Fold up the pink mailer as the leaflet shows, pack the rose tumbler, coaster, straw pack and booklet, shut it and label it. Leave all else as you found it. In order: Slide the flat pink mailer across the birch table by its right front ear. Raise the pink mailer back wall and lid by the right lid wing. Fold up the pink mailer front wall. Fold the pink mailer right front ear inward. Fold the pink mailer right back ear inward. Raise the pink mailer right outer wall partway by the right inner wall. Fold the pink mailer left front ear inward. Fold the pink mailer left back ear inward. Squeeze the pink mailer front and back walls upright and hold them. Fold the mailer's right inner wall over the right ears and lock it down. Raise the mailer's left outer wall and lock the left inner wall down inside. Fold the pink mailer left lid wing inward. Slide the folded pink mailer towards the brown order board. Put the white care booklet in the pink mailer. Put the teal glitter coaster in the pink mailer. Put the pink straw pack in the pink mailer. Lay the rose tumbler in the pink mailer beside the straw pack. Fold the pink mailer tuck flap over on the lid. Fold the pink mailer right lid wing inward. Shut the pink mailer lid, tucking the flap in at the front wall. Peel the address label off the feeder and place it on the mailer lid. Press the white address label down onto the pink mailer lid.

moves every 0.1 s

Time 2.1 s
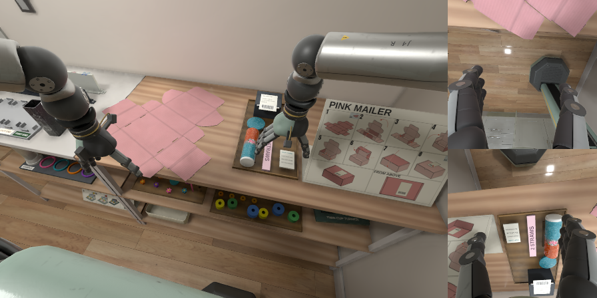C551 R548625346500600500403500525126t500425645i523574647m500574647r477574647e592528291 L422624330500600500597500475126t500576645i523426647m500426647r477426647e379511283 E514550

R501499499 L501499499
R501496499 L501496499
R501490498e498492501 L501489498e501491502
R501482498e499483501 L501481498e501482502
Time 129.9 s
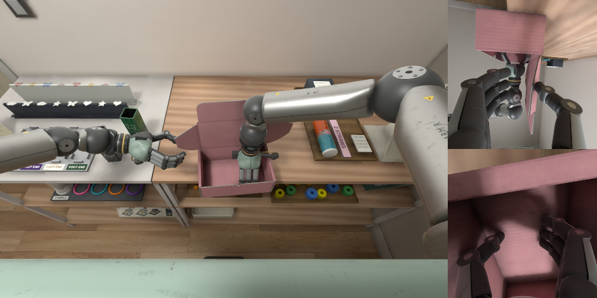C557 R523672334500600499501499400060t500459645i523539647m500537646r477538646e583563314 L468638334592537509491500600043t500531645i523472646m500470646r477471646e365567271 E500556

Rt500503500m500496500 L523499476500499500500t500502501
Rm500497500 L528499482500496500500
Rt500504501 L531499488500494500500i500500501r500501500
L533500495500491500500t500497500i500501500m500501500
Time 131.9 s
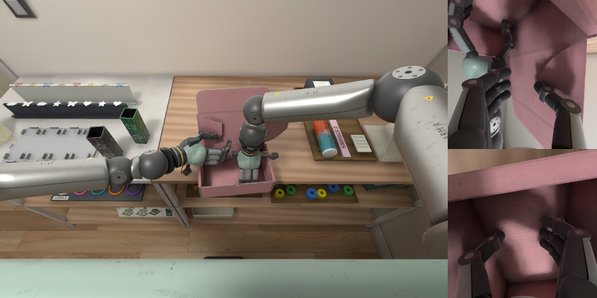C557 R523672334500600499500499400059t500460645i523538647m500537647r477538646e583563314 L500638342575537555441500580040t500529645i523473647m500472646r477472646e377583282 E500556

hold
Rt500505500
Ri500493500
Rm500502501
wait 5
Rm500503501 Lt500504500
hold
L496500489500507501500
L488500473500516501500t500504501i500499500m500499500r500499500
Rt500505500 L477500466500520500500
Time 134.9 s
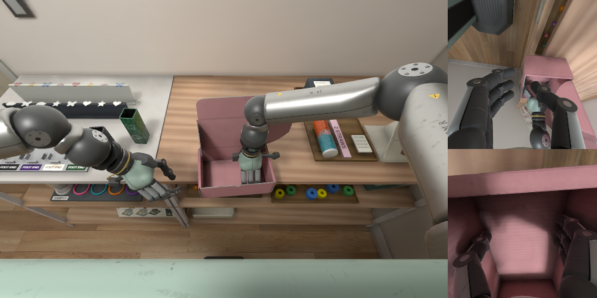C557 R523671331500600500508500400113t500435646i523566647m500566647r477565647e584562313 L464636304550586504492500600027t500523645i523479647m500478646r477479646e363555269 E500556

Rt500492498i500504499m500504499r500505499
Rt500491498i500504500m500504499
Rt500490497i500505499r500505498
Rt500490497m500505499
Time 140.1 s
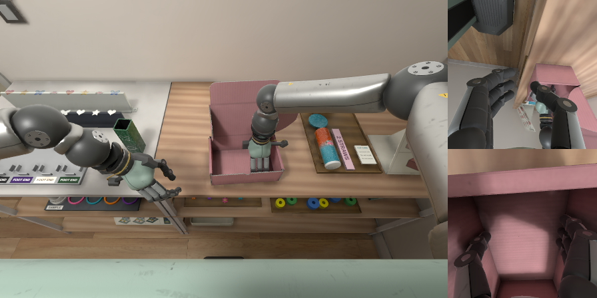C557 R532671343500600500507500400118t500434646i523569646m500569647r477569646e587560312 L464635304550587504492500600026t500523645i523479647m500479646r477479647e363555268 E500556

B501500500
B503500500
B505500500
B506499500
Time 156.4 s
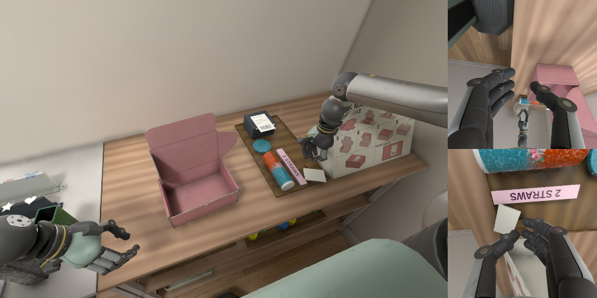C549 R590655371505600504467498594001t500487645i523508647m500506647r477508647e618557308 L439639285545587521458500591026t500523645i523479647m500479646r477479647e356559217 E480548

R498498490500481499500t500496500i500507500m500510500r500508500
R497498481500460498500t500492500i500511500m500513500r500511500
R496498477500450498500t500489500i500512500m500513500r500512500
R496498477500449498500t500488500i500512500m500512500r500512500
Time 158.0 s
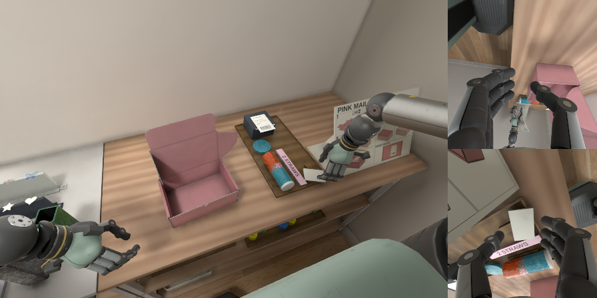C549 R600662361487599507490506401064t500458645i523540647m500540647r477540647e629557292 L439639286545587521458500591026t500523645i523479647m500479646r477479647e356559217 E480548

hold
hold
hold
hold
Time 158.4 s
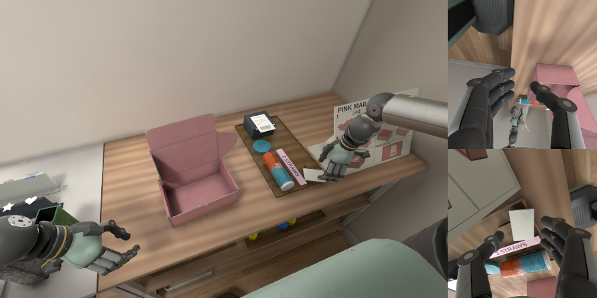C549 R600662361487599507491506401064t500458645i523540647m500540647r477540647e630557292 L439639286545587521458500591026t500523645i523479647m500479646r477479647e356559218 E480548

R500513499
R500525499499500499500
R500524499
R500518500
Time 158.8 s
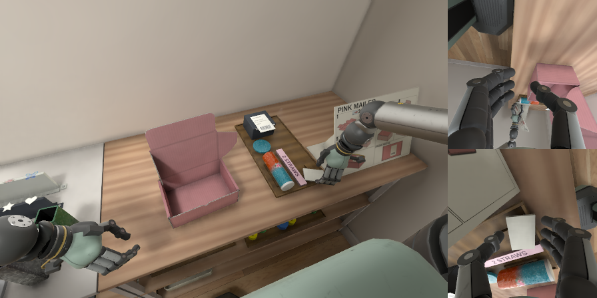C549 R600670361488599506491505400064t500458645i523540647m500540647r477540647e627559295 L439639286545587521458500591026t500523645i523479647m500479646r477479647e356559218 E480548

R500514499
R500510498
R500505498
hold
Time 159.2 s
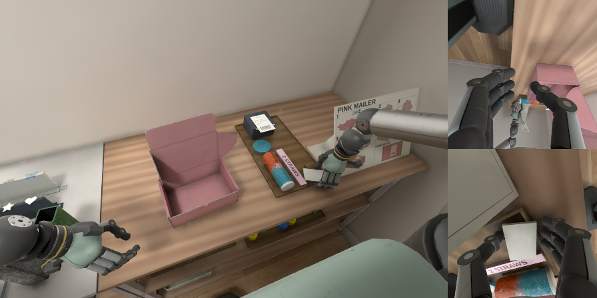C549 R600675361488599506491505401064t500458645i523540647m500540647r477540647e626561297 L439639286545587521458500591026t500523645i523479647m500479646r477479647e356559218 E480548

hold
Rt500501500i500498500m500498500r500498500
Rt500505500i500495500m500495500r500495500
Rr500500499
Rt500505500i500495500m500495500r500501500
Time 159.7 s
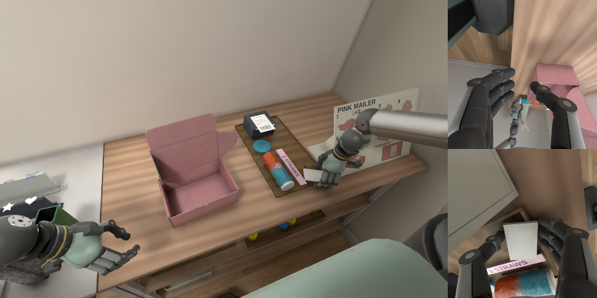C549 R600675361488599506491505401056t500462645i523536647m500536647r477539646e626561297 L439639286545587521458500591026t500523645i523479647m500479646r477479647e356559218 E480548

Rt500505500i500495500m500495500r500501500
Rt500505499i500495499m500494499
Rt500500499i500499500m500494500
Rt500504499i500498499m500498499r500498500
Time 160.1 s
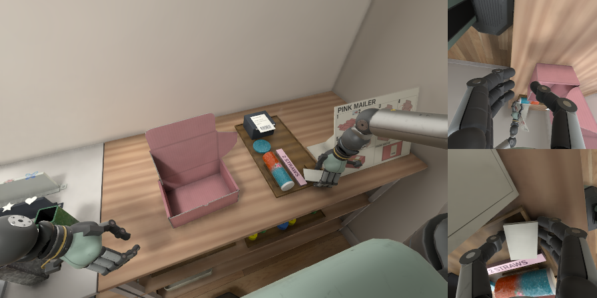C549 R600675361488599506491505401052t500463645i523533647m500533647r477540647e626561297 L439639286545587521458500591026t500523645i523479647m500479646r477479647e356559218 E480548

Rt500508498i500497499m500497499r500496499
Rt500512498i500495499m500496499r500495499
Rm500495499
Ri500494499m500493499r500497500
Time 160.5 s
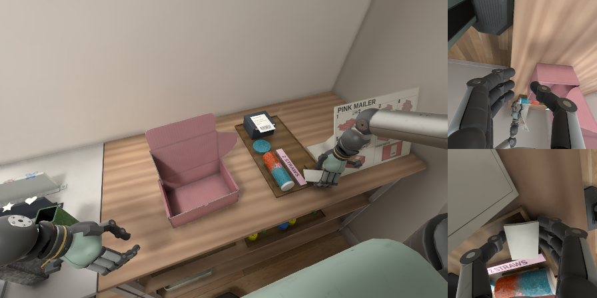C549 R600675361488599506491505400050t500466644i523533646m500534647r477537646e626561297 L439639286545587521458500591026t500523645i523479647m500479646r477479647e356559218 E480548

Rm500492499
hold
hold
hold
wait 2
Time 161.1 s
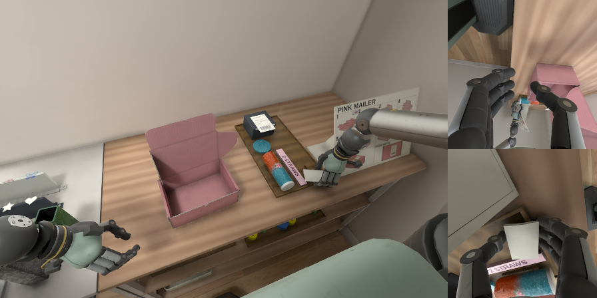C549 R600675361488599506491505400050t500466644i523533646m500534647r477537646e626561297 L439639286545587521458500591026t500523645i523479647m500479646r477479647e356559218 E480548

R500495499
R500491499t500508499m500493499
R499489499r500498500
R499487498t500507499
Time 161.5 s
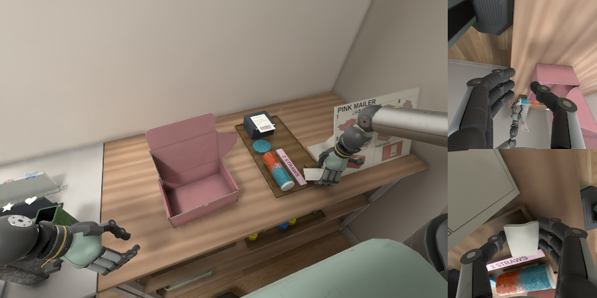C549 R600671361488599506491505401050t500466645i523533646m500534647r477536646e627560296 L439639286545587521458500591026t500523645i523479647m500479646r477479647e356559218 E480548

R497480496i500495500
R494473494
R489469493499496498500
R484471490498492495500
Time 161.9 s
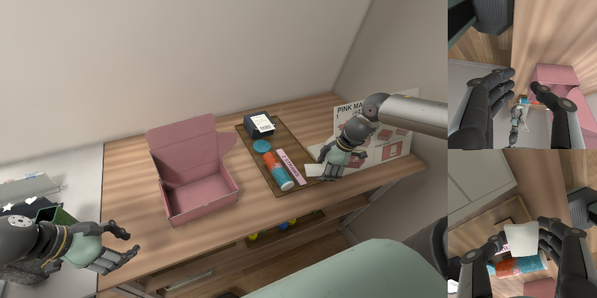C549 R597660359490599505496505400050t500466645i523533647m500533647r477535646e629558293 L439639286545587521458500591026t500523645i523479647m500479646r477479647e356559218 E480548

R477474489497488492500
R475477488496485491500m500494499
R483486492497490494500
R494495496499496497500e495495508 Le499500501
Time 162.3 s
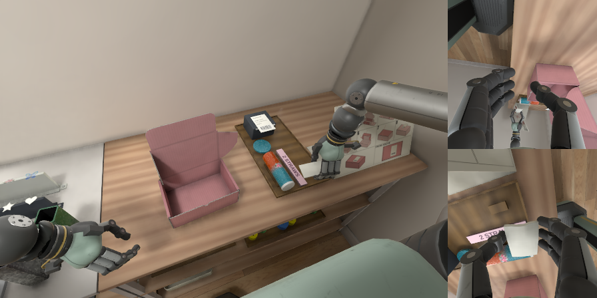C549 R589653355500600500512500401050t500466645i523533647m500534647r477535646e627556297 L439639286546587521458500591026t500523645i523479647m500479646r477479647e357559217 E480548

hold
hold
hold
hold
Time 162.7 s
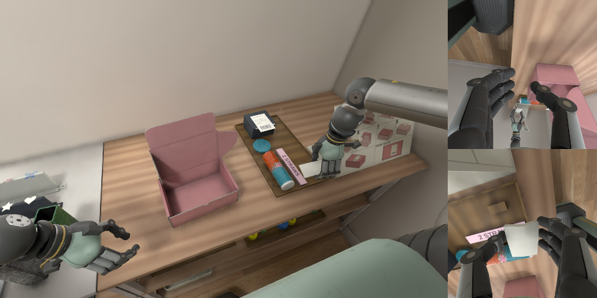C549 R589652355500600500512500401050t500466645i523533647m500534647r477535646e626554297 L439638286545587521458500591026t500523645i523479647m500479646r477479647e356558218 E480548

hold
R474494497504499502500
R448489494507497503500
R437487493504493502500
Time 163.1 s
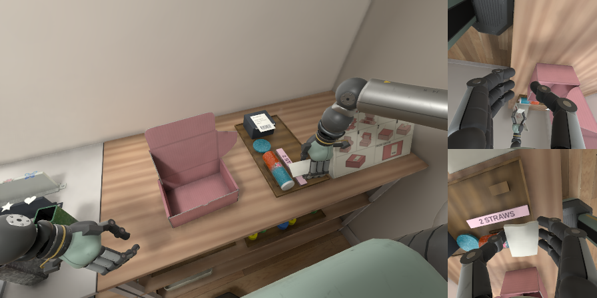C549 R574649354497600506516506401050t500466645i523533647m500534647r477535646e625554299 L439638286545587521458500591026t500523645i523479647m500479646r477479647e356558218 E480548

R435489494499491500500
R435490496497490498500
R435490497497490498500e453489542
R435491495497490499500e448479539
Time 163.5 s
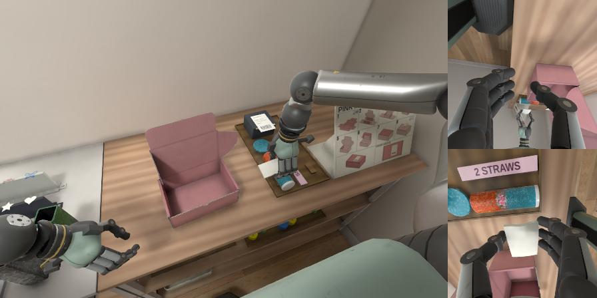C549 R546645353499600502531502405050t500466645i523533647m500534647r477535646e610551315 L439639285545587521458500591026t500523645i523479647m500479646r477479647e357558217 E480548

R436492493497491499500e443476535
R439495491499494499500e443485529
R440498491500496500500e448495523
R440500490e448500519
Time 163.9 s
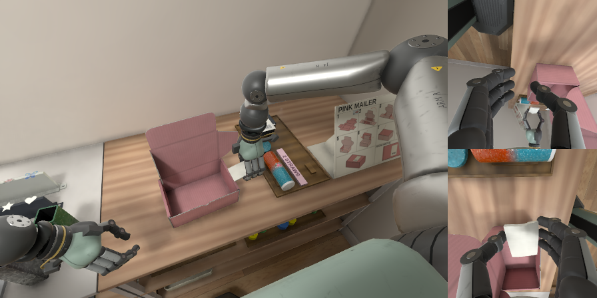C549 R519644350500600500539500408050t500466645i523533647m500534647r477535646e587544329 L439639285545587521458500591026t500523645i523479647m500479646r477479647e357558217 E480548

R445501490500498501500
R466501493
R490500497
hold
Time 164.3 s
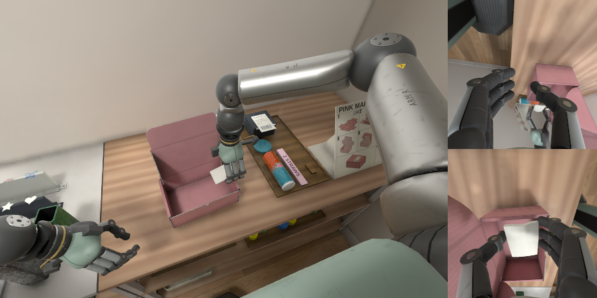C549 R507644348500600500540500408050t500466645i523533647m500534647r477535646e573545333 L439639285546587521458500591026t500523645i523479647m500479646r477479647e357558217 E480548

hold
hold
hold
R501500500
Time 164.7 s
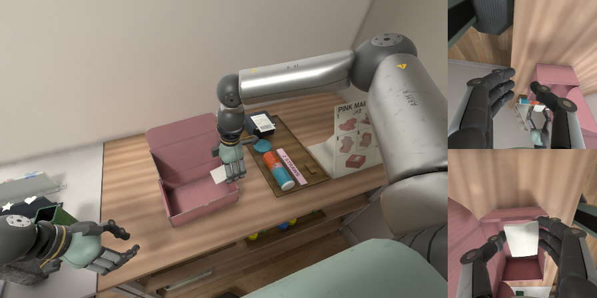C549 R506644348500600500540500408050t500466645i523533647m500534647r477535646e573545333 L439638285546587521458500591026t500523645i523479647m500479646r477479647e357558217 E480548

R502500500
R503499499
hold
hold
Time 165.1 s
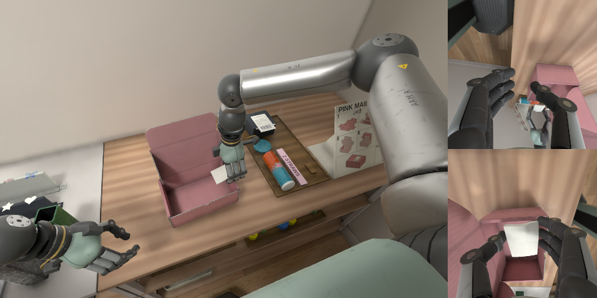C549 R507644348500600500540500408050t500466645i523533647m500534647r477535646e574545333 L439638285546587521458500591026t500523645i523479647m500479646r477479647e357558217 E480548

hold
R477502496
R458507493
R466517494
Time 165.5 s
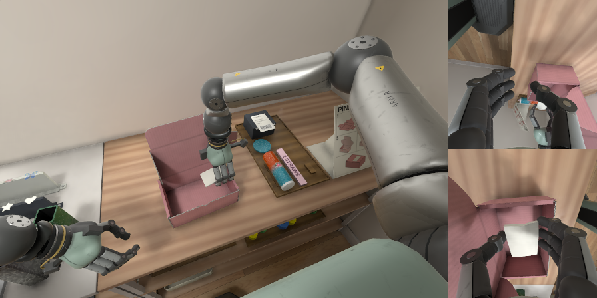C549 R496647346500600500540500408050t500466645i523533647m500534647r477535646e565546334 L439638285545587521458500591026t500523645i523479647m500479646r477479647e357558217 E480548

R486526497
R499537499
R503544502e489525502
R503543502e487523501
